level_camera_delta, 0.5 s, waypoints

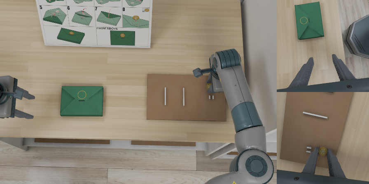R 282 1314 401, 0 100 -1, -4 1 100, 28. L -381 1244 300, 26 97 1, 1 0 -100, 60. Base. Camera 1335, 0 96 27, 100 0 0

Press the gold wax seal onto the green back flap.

R467478498500499500496 B500500500
